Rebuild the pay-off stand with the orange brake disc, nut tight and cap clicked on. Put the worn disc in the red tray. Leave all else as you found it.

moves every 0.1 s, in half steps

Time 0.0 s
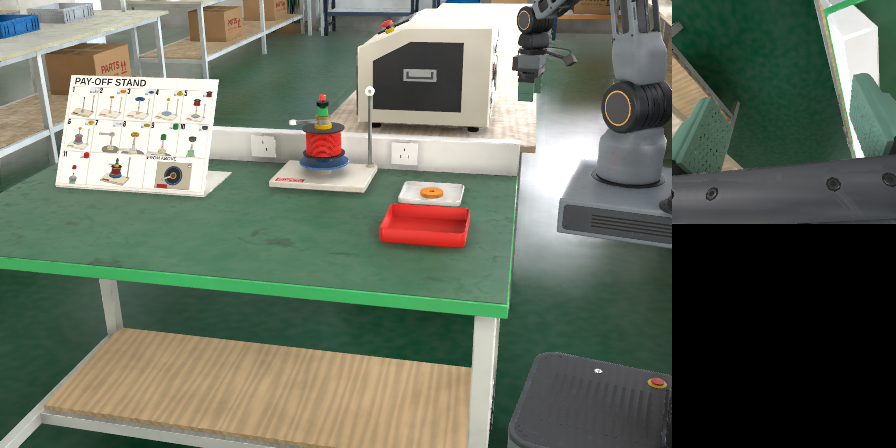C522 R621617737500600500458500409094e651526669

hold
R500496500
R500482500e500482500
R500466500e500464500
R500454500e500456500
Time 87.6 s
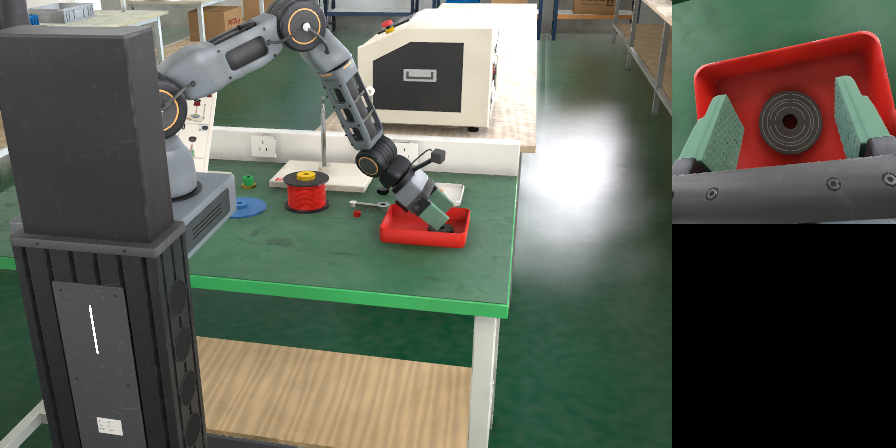C522 R551653622574564480474500403072e475550613

R498432514
R496450544
R494474574
R493494591498498499500
R493504597500496497500
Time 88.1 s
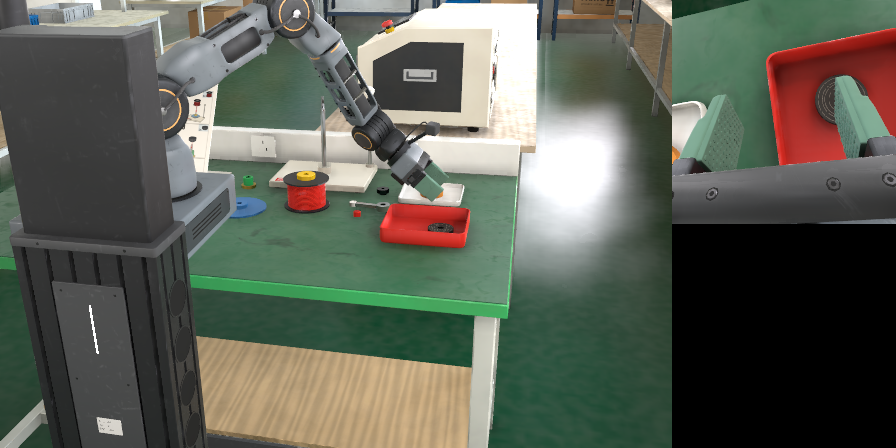C522 R550644639574564480475500403072e469545619

R492508598500494497500
R491512600500492497500
R491516600498490496500
R491518600500488494500
R489522599500486494500
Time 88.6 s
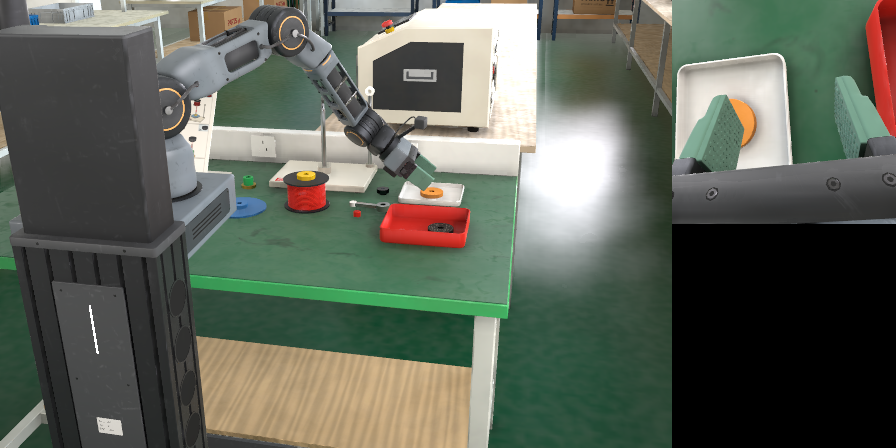C522 R547648667578561487483500401072e465556632

R490522594500486494500
R492518577500490494500
R494514556501492496500
R497508529
hold
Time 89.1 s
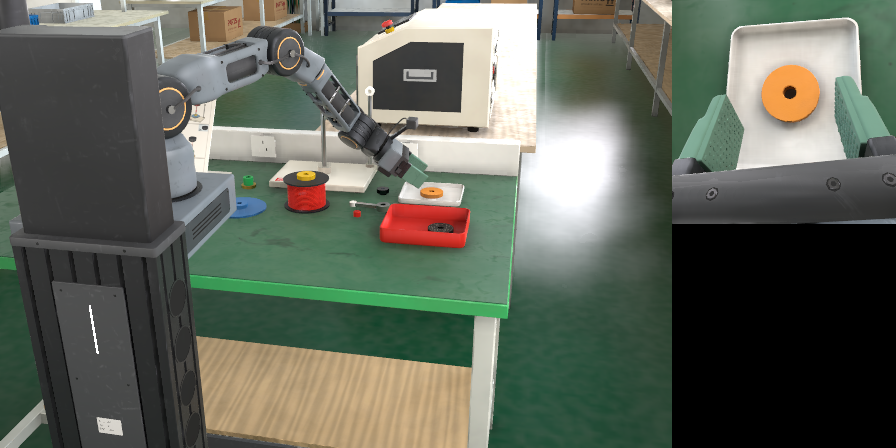C522 R545652682581558492490500400072e462567639

R502498501
hold
R501502498
R508512497
R517524496
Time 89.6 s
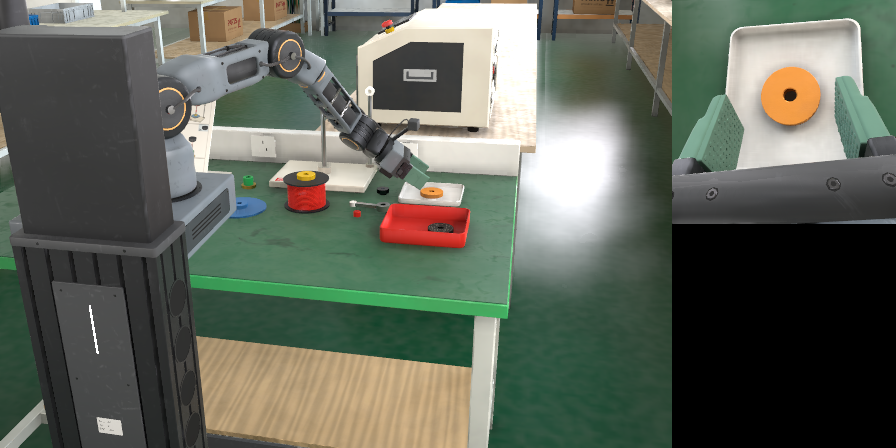C522 R547654682581558492490500400072e462568639

R525528495
R526524494
R525518495
R521514497500498500476
R514508499
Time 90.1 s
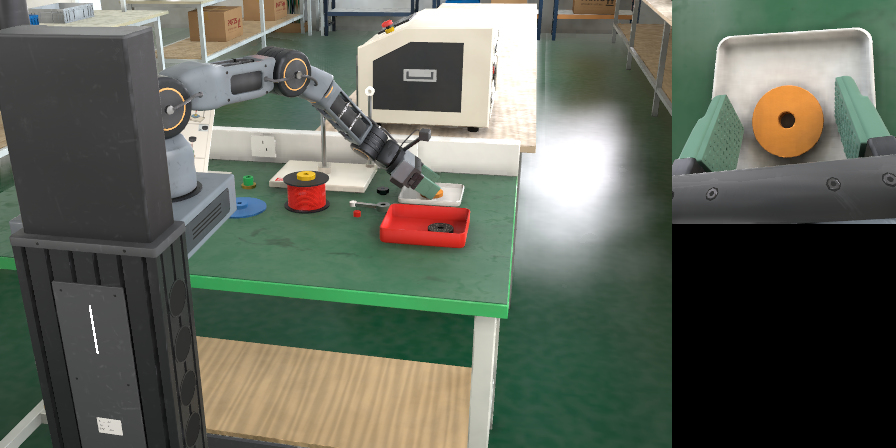C522 R553660680581558493491500400072e465577638

R507502501
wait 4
R500500500500500500492
hold
hold
R497474500
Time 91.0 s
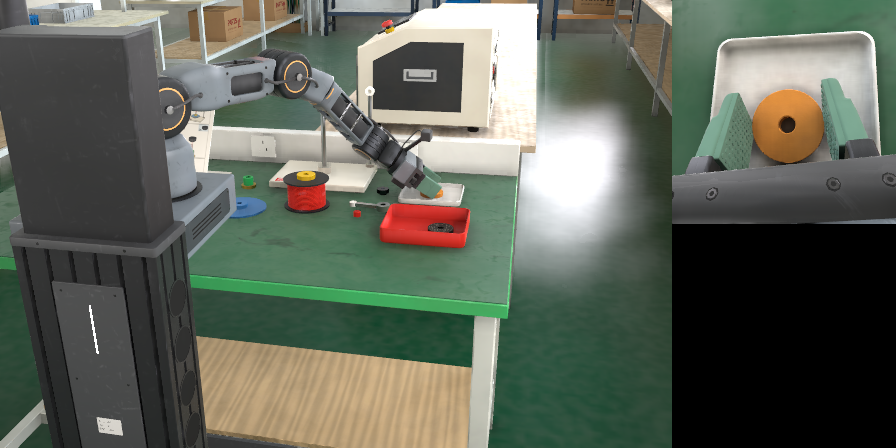C522 R554660681581558493491500400054e466578637

R493448505
R476428516500496500500
R459424526498492499500
R446422535498488499500
R436424540500486500500
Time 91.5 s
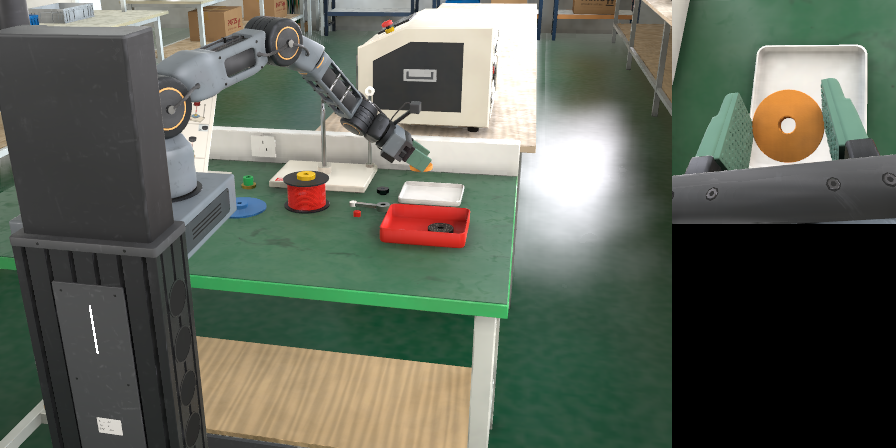C522 R546642686582557498497500400054e460559638

R434424541500486500500
R434424541500486500500
R434424543500486500500
R434424543500488500500
R434424543500488500500
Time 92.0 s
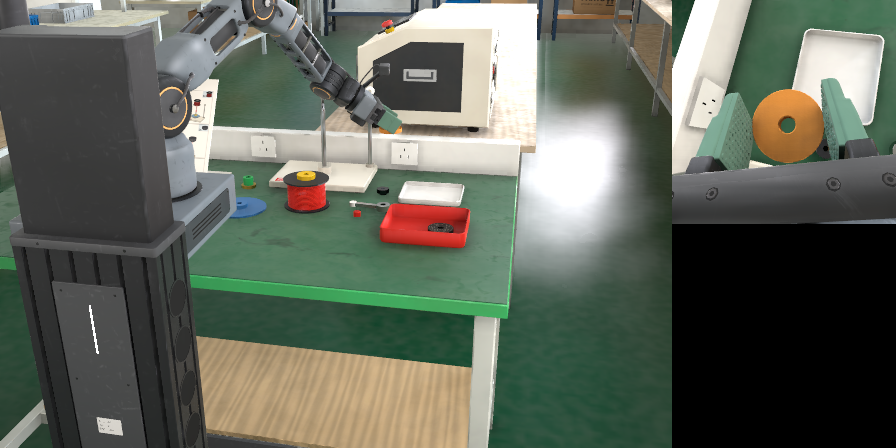C522 R528621697582557508510500401054e448540638

R433424545500486500500
R428428544500484500500
R424436543498484499500
R418448540500486497500
R411460540501486498500
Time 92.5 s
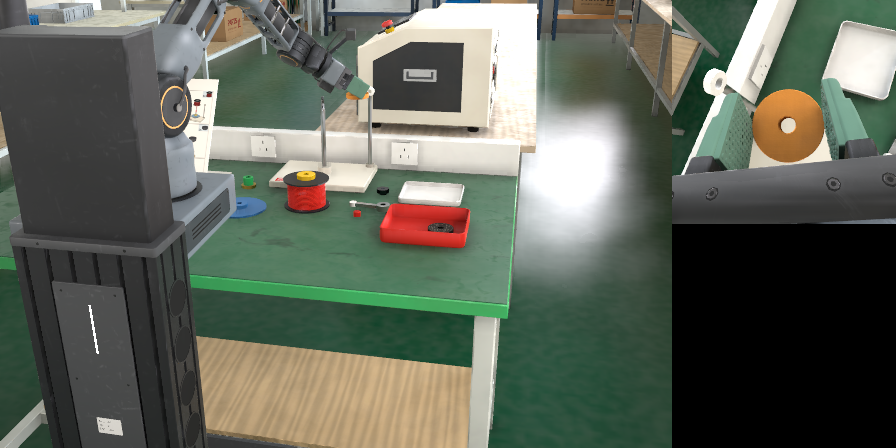C522 R507603709580556520524500403054e435528635

R406474536500486500500
R410488531500486500500
R436510522500490500500
R467526511
R488520505
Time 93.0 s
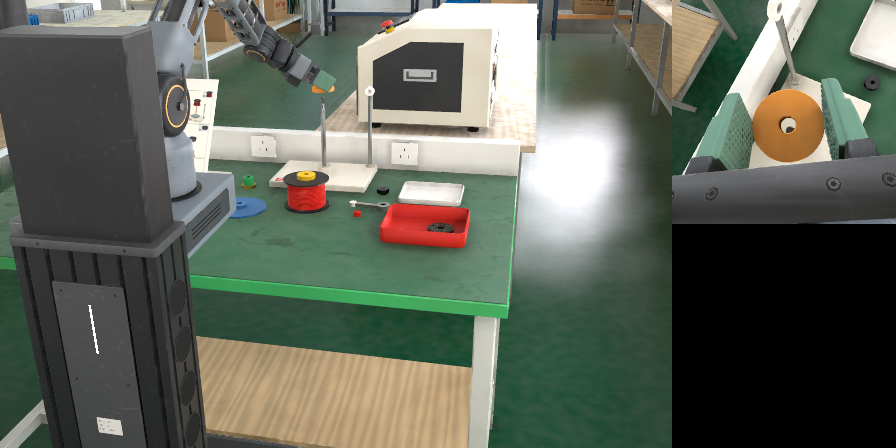C522 R488602716578556528533500406054e427525636

hold
R500500500
hold
hold
hold
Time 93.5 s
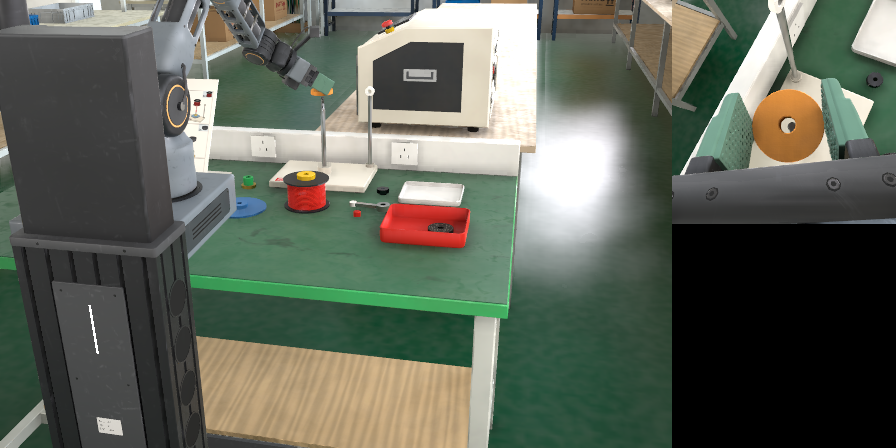C522 R487603716578556528533500406054e427526636

R501508498
R504518498
R504526498
R501528498
R498534499
